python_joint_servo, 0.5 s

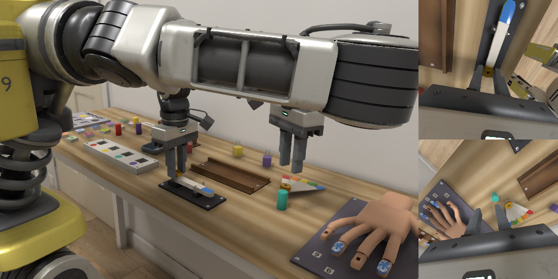R joints 53 83 -57 122 84 -90 69, 339 -356 118, 0 0 -100, 51 86 0, 30. L joints 89 -4 -108 101 -95 72 -167, 290 -86 46, 0 0 -100, -100 5 0, 24. Torso joints 400. Base. Camera -247 -576 377, 76 56 -33, 59 -81 1
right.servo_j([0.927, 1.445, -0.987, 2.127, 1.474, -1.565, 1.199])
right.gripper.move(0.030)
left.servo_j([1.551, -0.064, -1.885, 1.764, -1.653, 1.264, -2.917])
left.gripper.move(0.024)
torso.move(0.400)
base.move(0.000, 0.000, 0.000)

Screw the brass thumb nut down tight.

left.servo_j([1.528, -0.058, -1.867, 1.765, -1.675, 1.290, -2.170])
left.gripper.move(0.039)
